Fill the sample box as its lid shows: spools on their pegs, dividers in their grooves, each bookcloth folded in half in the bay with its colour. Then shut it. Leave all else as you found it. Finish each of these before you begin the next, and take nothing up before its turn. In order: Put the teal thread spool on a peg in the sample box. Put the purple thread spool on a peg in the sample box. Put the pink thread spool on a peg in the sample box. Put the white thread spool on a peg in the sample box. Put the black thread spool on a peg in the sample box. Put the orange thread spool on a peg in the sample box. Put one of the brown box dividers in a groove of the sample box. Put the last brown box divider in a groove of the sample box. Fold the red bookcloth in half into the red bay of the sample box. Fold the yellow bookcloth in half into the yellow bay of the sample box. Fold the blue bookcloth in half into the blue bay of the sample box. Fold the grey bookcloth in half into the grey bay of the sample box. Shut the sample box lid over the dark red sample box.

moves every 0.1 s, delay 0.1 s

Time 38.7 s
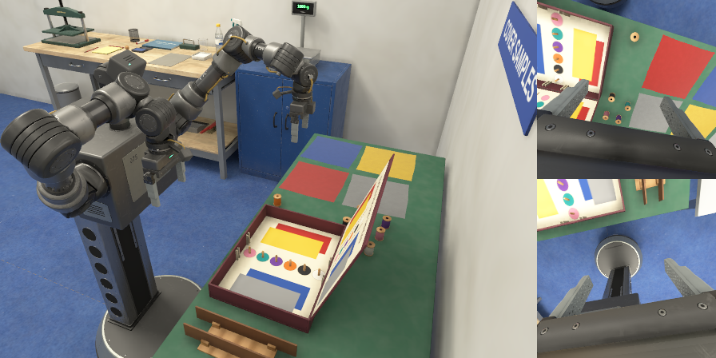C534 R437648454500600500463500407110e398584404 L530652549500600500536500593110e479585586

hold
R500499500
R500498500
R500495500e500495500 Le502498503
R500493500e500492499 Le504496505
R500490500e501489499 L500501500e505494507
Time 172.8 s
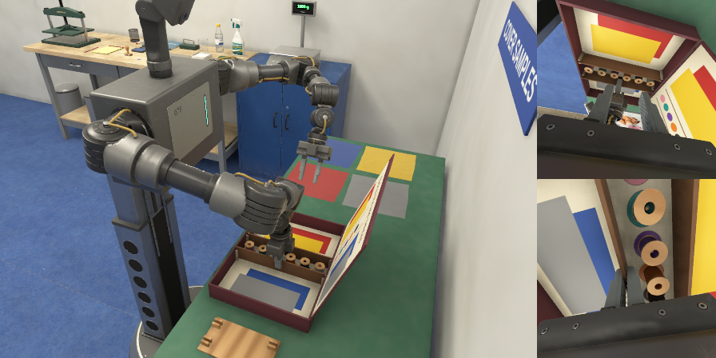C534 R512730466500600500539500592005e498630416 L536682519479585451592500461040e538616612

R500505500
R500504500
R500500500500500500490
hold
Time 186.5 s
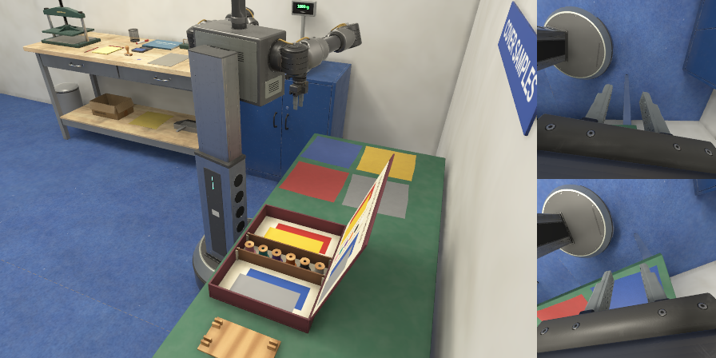C534 R542696706500600500559500580041e592602688 L504696735500600500559500580043e468601779

B500500427
B500500424
B500500421
B500500419
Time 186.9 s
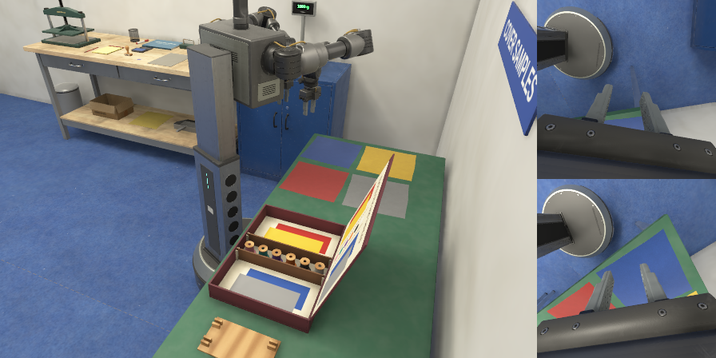C534 R554696688500600500576500565041e599602659 L523696724500600500576500565043e498601775

B500500416
L500499499 B500500415
B500500415
B500500414
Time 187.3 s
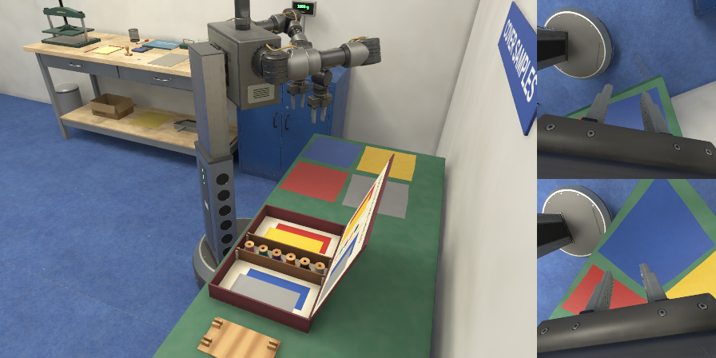C534 R563696664500600500590500544041e598602626 L542695707500600500590500544043e529601763

L500500500 B500500414
B500500415
B500500416
B500500418
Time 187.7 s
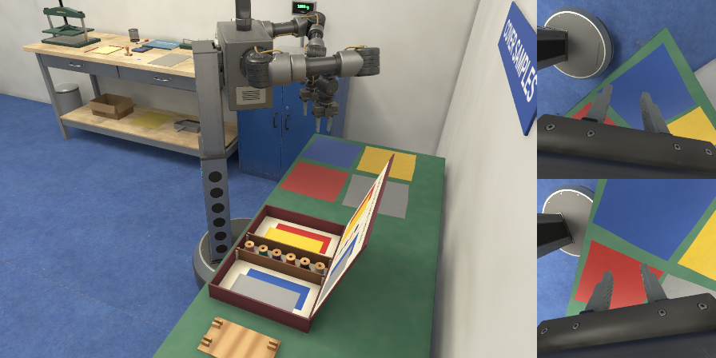C534 R565696638500600500598500520041e590602592 L556696685500600500598500520043e558601742

B500500419
B500500423
B500500427
B500500431
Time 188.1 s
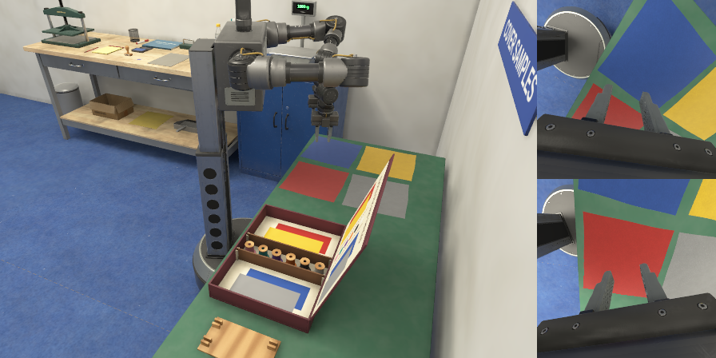C534 R561696615500600500600500496041e574602564 L563696662500600500600500496043e579601717

B500500433
B500500439
B500500444
L500500501 B500500448
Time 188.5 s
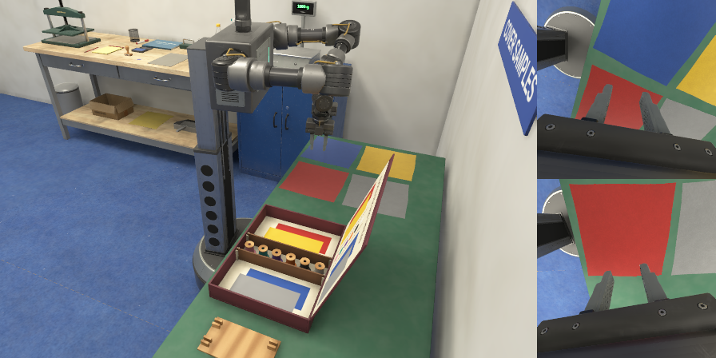C534 R554696596500600500597500477041e556602543 L565696643500600500597500477043e592601692

B500500453
B500500459
B500500466
L500500501 B500500471
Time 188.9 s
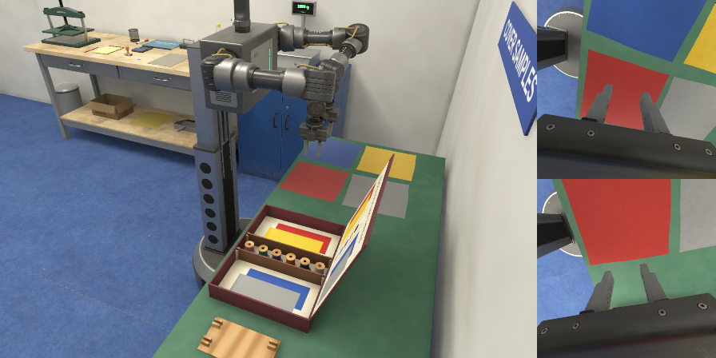C534 R547696585500600500593500464041e541602531 L564696629500600500593500464043e597601674

B500500477
B500500484
R501500502 L500500501 B500500490
hold
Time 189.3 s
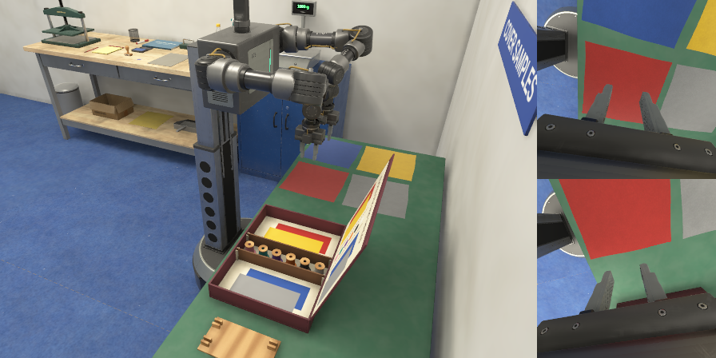C534 R543696580500600500591500458041e532602526 L563696623500600500591500458043e599601664

hold
hold
hold
hold
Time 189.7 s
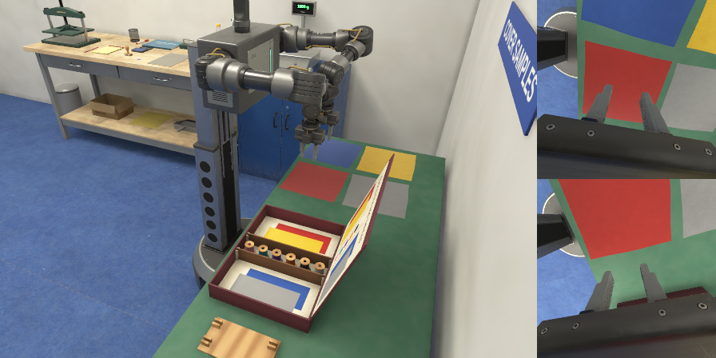C534 R543696580500600500591500458041e532602526 L563696623500600500591500458043e600601663

R500503500 L500503500
R500508500 L500508501
R501515501 L501515502
R502521502 L501521502
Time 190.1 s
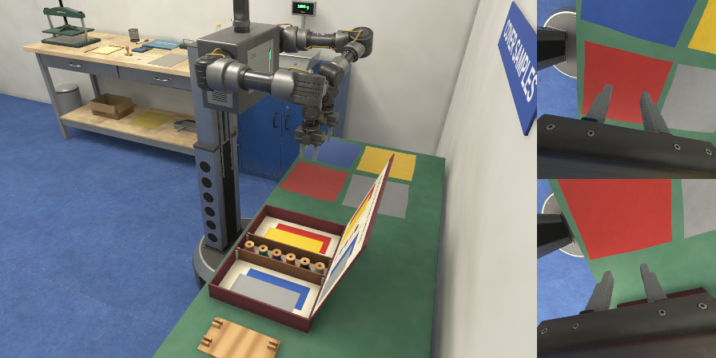C534 R543698580500600500591500458041e532603526 L563698623500600500591500458043e600602663

R502527502 L501527502
R502531502500499500500 L501531501500499500500
R502533502 L502533502
R502534502 L502534502
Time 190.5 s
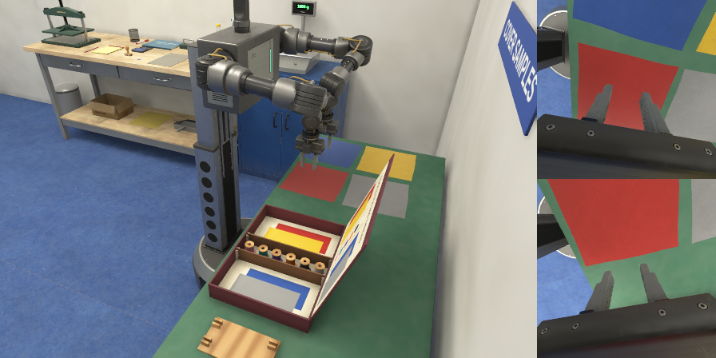C534 R544709581500600500591500458041e533611528 L563709624500600500591500458043e600611664

R502533502 L501533503
R501532502e500523506 L501532503e497523502
R501530501 L501530502e497522502
R501527501 L501527502e497519502
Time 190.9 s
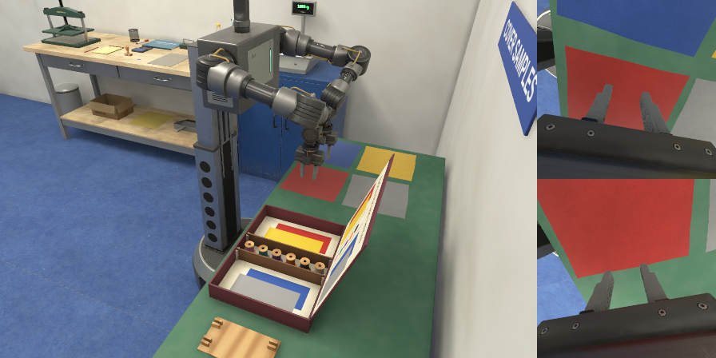C534 R544722582500600500591500458041e533622530 L564722625500600500591500458043e599622665

R501523501 L500522501
R500519501 L501519501
R500515501 L500516500
R500513500 L500514500
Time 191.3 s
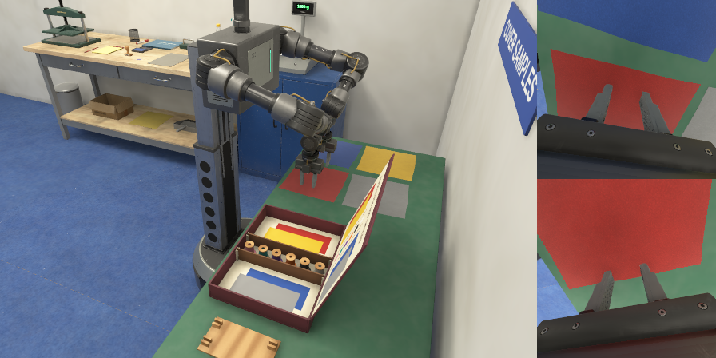C534 R545731582500600500591500459041e532629532 L564731625500600500591500458043e598629665

R500512500 L500511500
R500510500 L499510500
R500507500 L500507500
R500504500 L500505500500499500500
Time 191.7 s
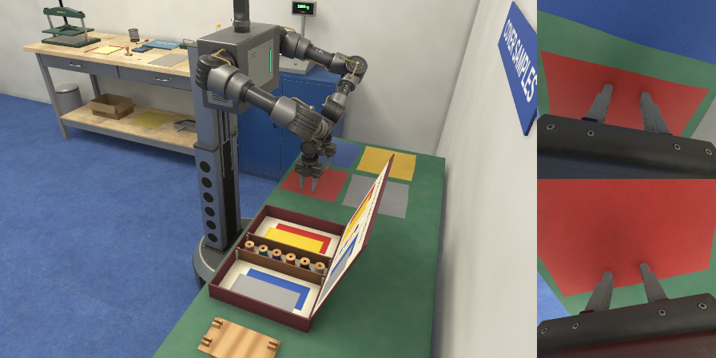C534 R545736582500600500591500459041e531633532 L564736625500600500591500458043e597633665

R500502500
hold
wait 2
R500501500
R500502500 L500501500
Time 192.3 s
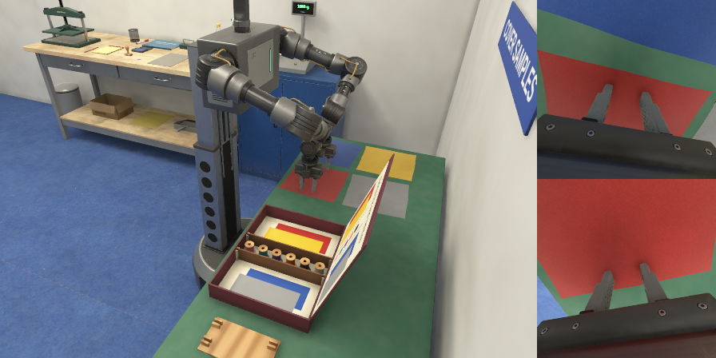C534 R545737582500600500591500458041e531634533 L564737625500600500591500459043e596634665

L500502500
R500502500
L500502500
R499502500 L500502500
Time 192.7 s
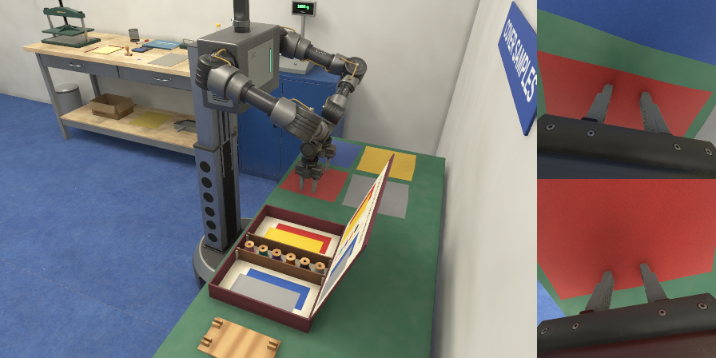C534 R545737582500600500591500459041e531635533 L564737625500600500591500459043e596634665

R500502500 L500502500
R500502500500499500460 L500501500500500500460
L500501500500500500490
R500501500500500500500 L500501500500500500490
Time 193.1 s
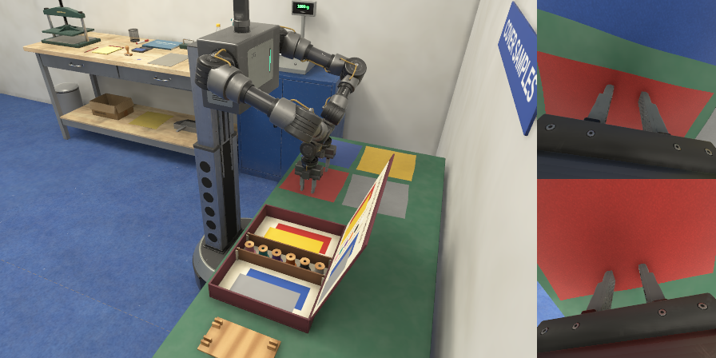C534 R545738582500600500591500459031e531635533 L564738625500600500591500459032e596635665

L500502500500500500490
L500502500500500500494
R500502500 L500501500500500500492
L500501500500500500495
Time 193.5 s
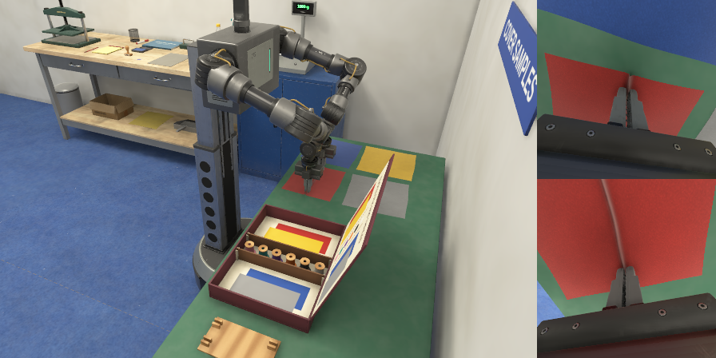C534 R545738582500600500591500459002e531635533 L564738625500600500591500459004e596635665

hold
L500502500
hold
R500501500
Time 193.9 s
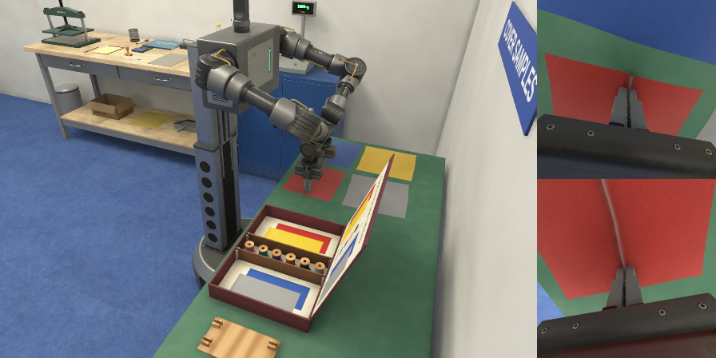C534 R545738582500600500591500459002e531635533 L564738625500600500591500459002e596635665

hold
L500501500
R500502500
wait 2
R500500500 L500499500
R500497500 L500497500
R500493499 L501493500
R500488500 L500488501
R500484500 L500484501
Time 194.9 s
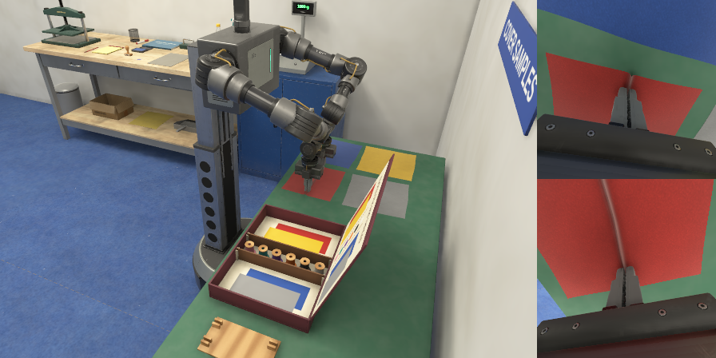C534 R545737582500600500591500459002e531634532 L564737625500600500591500459002e596634665

R500481500 L499481501
R500479499 L500479500
R500478500 L500478500
R500478500 L501478500
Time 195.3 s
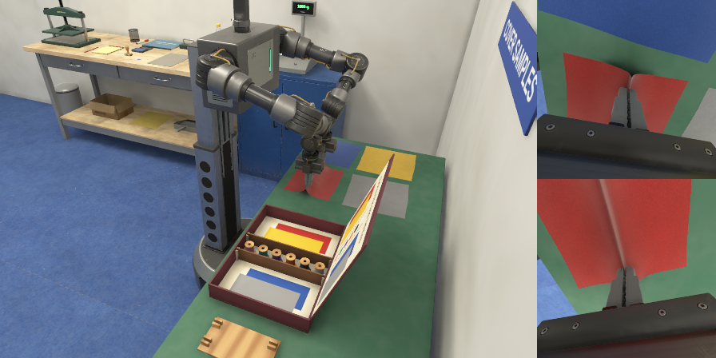C534 R545730582500600500591500459002e532629531 L564729625500600500591500459002e598629666

R500478500 L500478501
R500479500 L500479500
R499480500 L500480500e503482499
R499481499 L500481500e503481499
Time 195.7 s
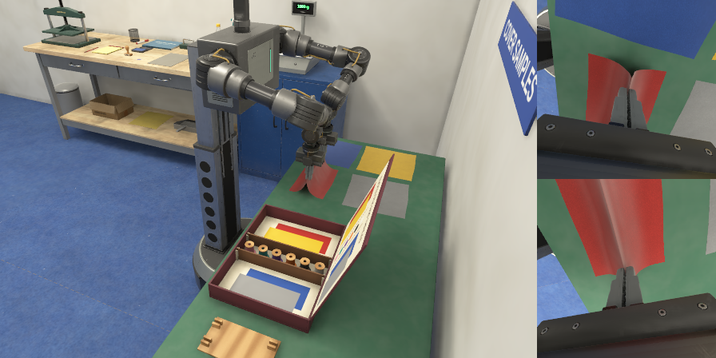C534 R545721582500600500591500459002e533623530 L564721625500600500591500459002e599623666

R500481499 L500482500
R500482500e502483499 L500483500
R500483500 L500482501
R500483500 L500482501
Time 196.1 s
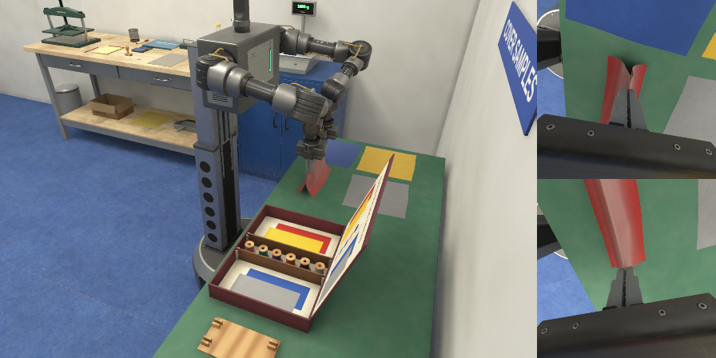C534 R545713582500600500591500459002e533617529 L564713625500600500591500459002e600616666

R500483500 L500483501
R500483499 L500483500
R499484499 L500484500
R500486500 L500486500
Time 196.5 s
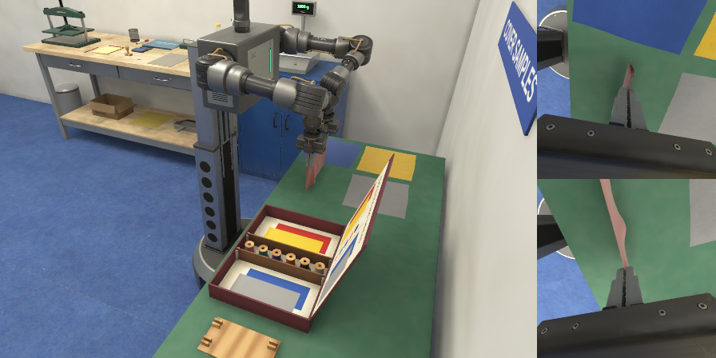C534 R545706582500600500591500459002e533612528 L564706626500600500591500459002e601610666

R500488500 L500489501
R500492500 L500492501
R500495500 L500495500
hold
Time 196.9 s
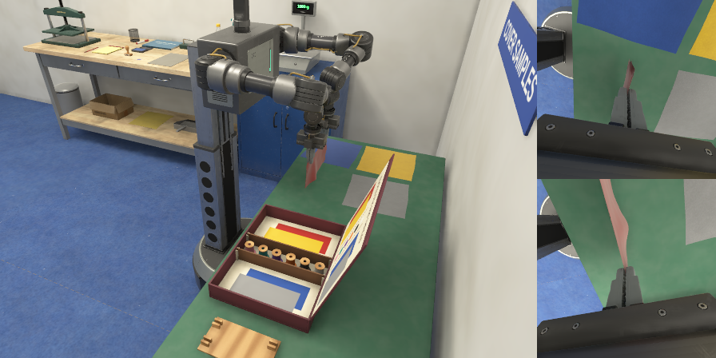C534 R545701582500600500591500459002e533608528 L565701626500600500591500459002e601607666

hold
hold
hold
R499499501500501500500e501495501 L502499500500502500500
R500497501500503500500e502489504 L504497499500503500500
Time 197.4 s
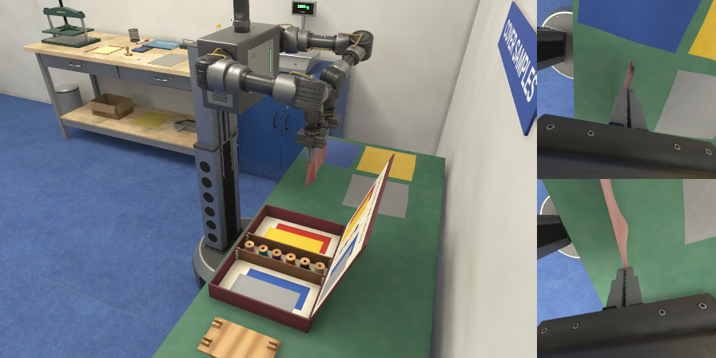C534 R545701582500600500591500459002e533607528 L565701625500600500591500459002e601606666

R500494503500506501500e503485505 L508493498500506500500
R501491505500508501500e503486506 L512491497500508500500
R501489506500510500500e503487507 L516489497500510500500
R502487507500511500500e503488507 L519488496500512500500
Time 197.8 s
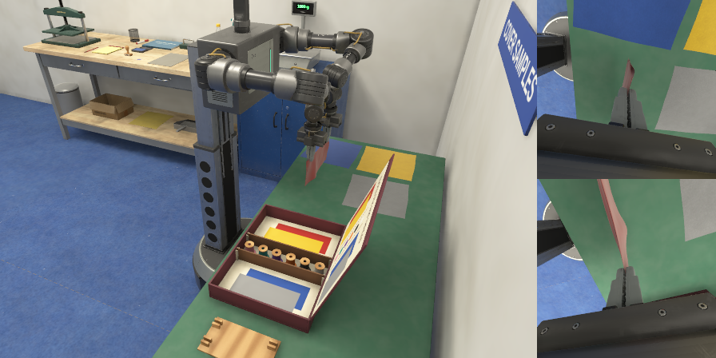C534 R545699583499600500588501452002e534603530 L567699625500600500588500452002e601604668

R503487507500512500500e502491505 L519487495499513500500
R502489507500513500500 L519488495499512500500
R502488507500512500500 L518488495500511500500
R503489506500510500500 L515489496500510500500
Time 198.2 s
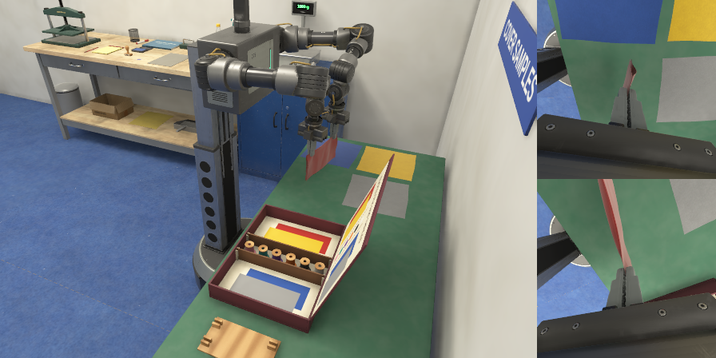C534 R546694586500600500579500439002e535599532 L575694623500600499579500438002e602600672

R502493505500507500500 L510493497500507499500
R501496503500505500500 L506496498500505499500
R500498502 L503498499
hold
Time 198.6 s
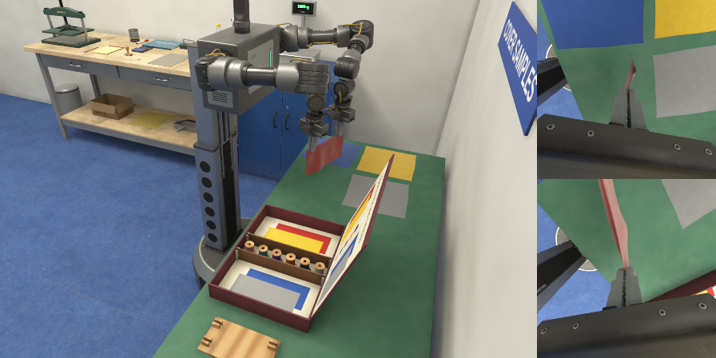C534 R547691588500600500572500430002e536597534 L580691622500600500572500430002e602597673

hold
hold
hold
hold
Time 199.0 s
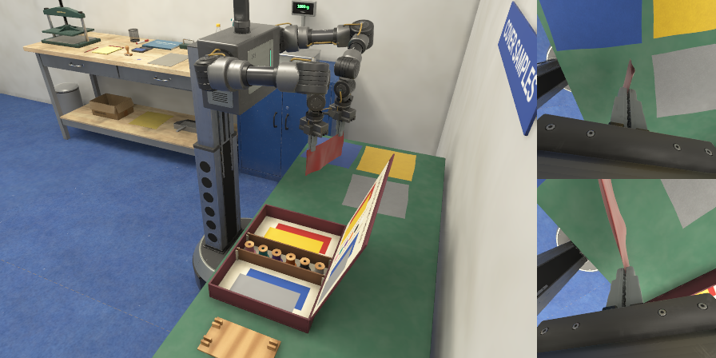C534 R547691588500600500571500430002e536597534 L580691622500600500571500430002e602597673

hold
B501500500
B509500500
B524500500
B538500500
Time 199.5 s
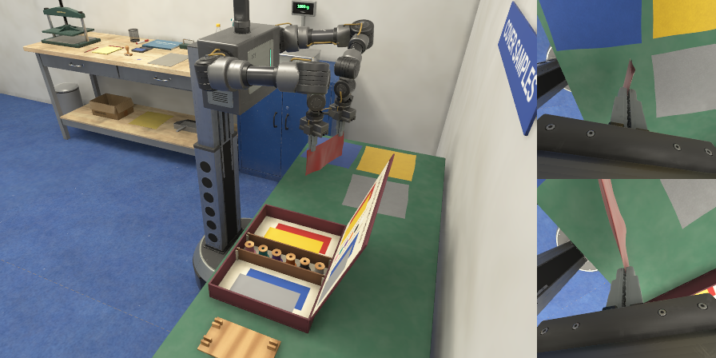C534 R547690588500600500571500430002e537597533 L580690621501600500571499430002e603597672

B545500499
B544500499
B534500500
B517500500
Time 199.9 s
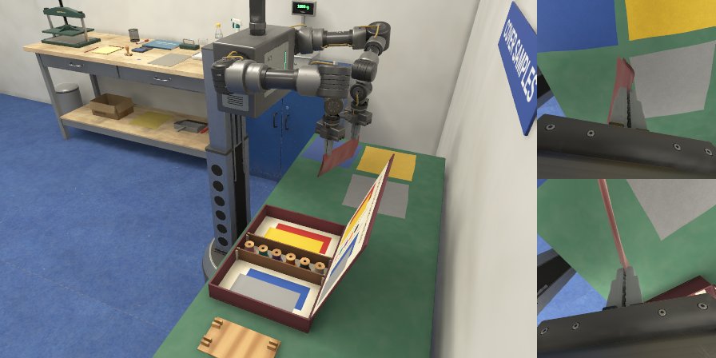C534 R565691579499600500571501430002e553597525 L598691613500600500571500430002e619597664

B504500497
L490496505 B499500489
B499500478
R496499500 L496498500 B499500467
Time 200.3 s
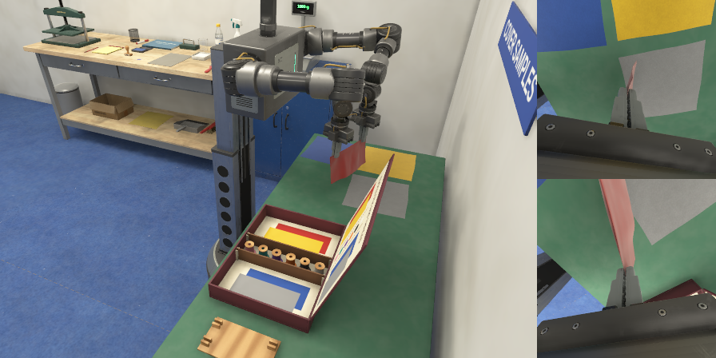C534 R568691576499600500570501429002e555596523 L602691610500600500570500429002e623596660

B500500457
B501500449
R504502496 L505503496 B501500441
L498499500 B500500435
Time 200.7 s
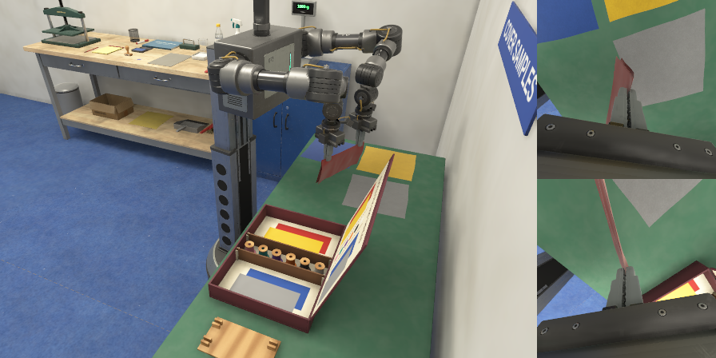C534 R560691567499600500561500421002e541597515 L597691596500600500561500421002e625597643

B499500429
B499500425
L500500499 B500500421
B500500419
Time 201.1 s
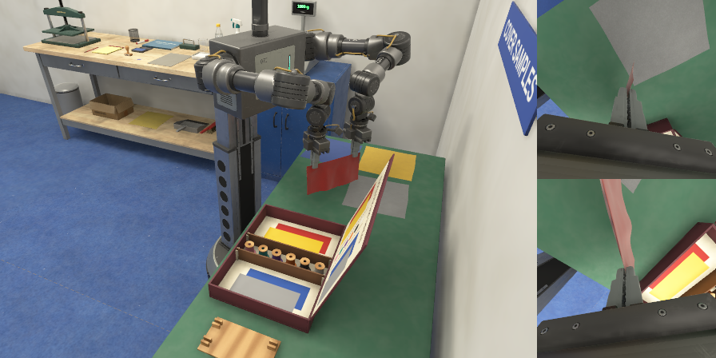C534 R543690553500600500543500410002e515597506 L586690574500600499543499410002e624597614

B500500420
B500500421
B500500424
B500500429
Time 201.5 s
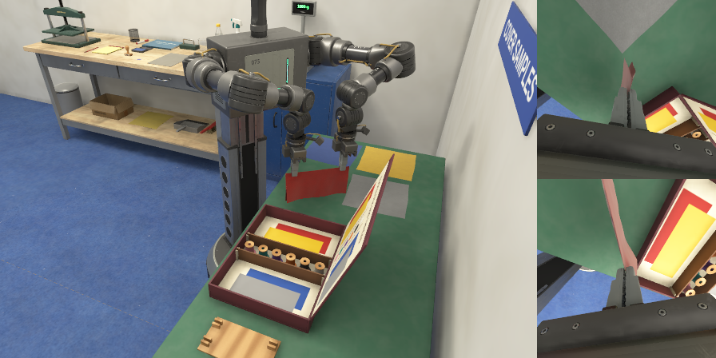C534 R523691541500600500520501402002e484597502 L570691550500600500520500402002e616597581

B500500433
B500500440
B500500448
B500500457
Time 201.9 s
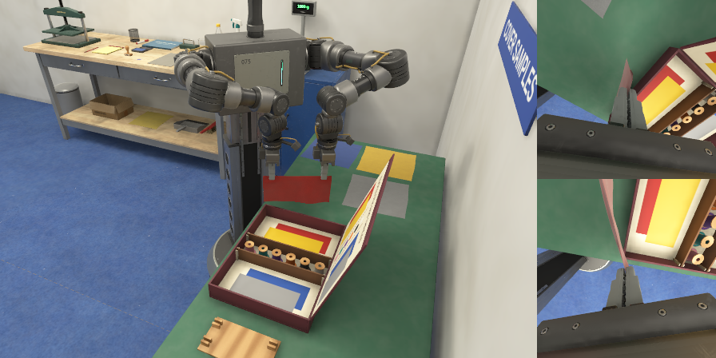C534 R504691535500600500500500400002e457597506 L551691535500600500500500400002e602597555

B500500466
R501500501 L501500501 B500500475
R502500500 L502500501 B500500486
L503500501
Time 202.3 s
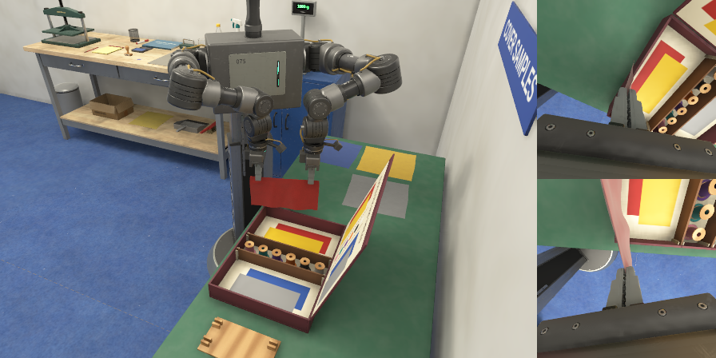C534 R493691534500600500489500401002e444597509 L540690529500600500489500401002e593597543

hold
hold
hold
L499500500
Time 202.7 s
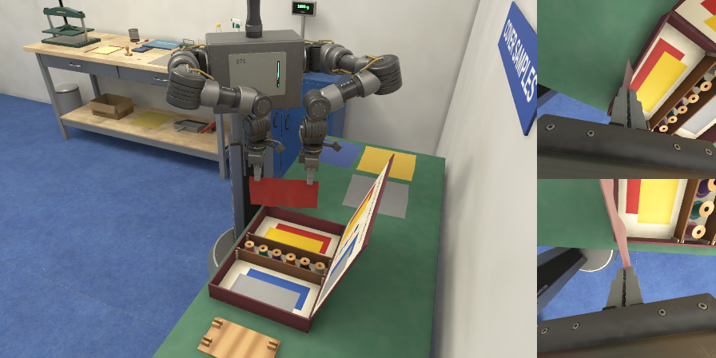C534 R493691534500600500488500401002e443597510 L540691529500600500488500401002e593597543

hold
hold
hold
hold
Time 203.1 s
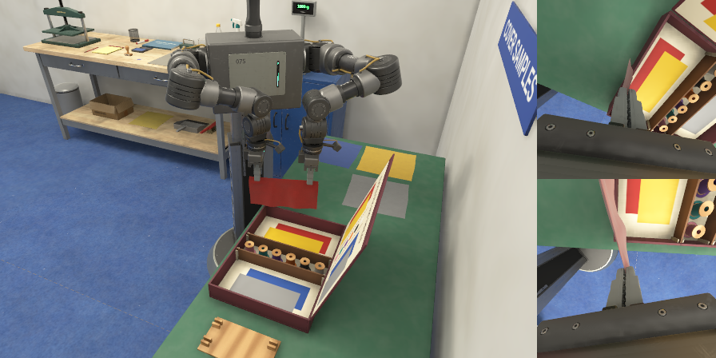C534 R493691534500600500488500401002e443597510 L540691529500600500488500401002e593597543

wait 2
R502500500500501500500 L502500498500501500500
R505501499500503500500 L504501495500503499500
R510502498500505500500 L509502490500505498500
R515502498500507500500 L512503486500507497500
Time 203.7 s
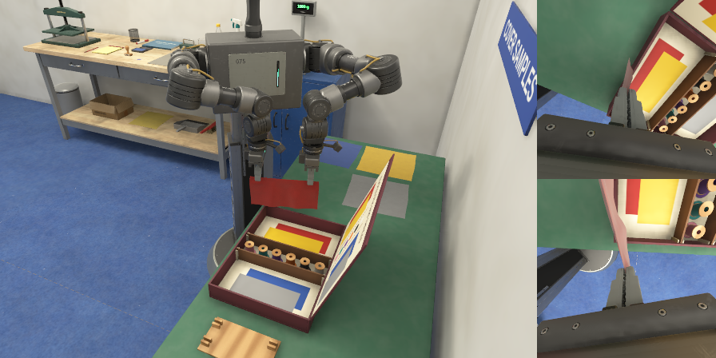C534 R494691534500600500487500401002e444597510 L540691528500600500487500401002e593597543

R519503497500509500500e519497505 L516503481499509497500
R522504497500511500500e523491507 L518504479499511497500
R523504496499511500500 L519504479499511497500
R523504496499511500500 L518505480499511497500
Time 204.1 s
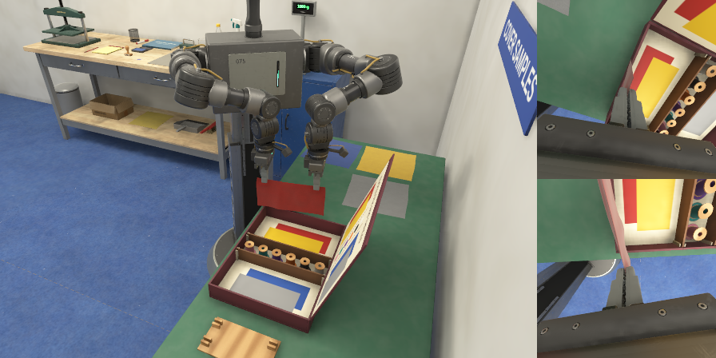C534 R500692533500600500475500403002e451596512 L546692521504600499475500403002e593596543

R519506497500509500500 L514506483498509497500
R514509498500507499500 L510508486498507498500
R508511499500504499500 L506511492499504498500
R504512500 L503513497
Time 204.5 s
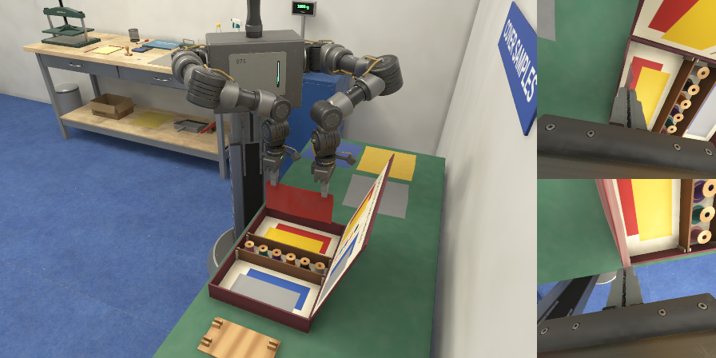C534 R508695531500600500463500407002e457598514 L552695514507600497463500407002e593597543

R501513500 L501513500
R500514501 L500514501
R500515501 L500514501
R500514501 L500514501
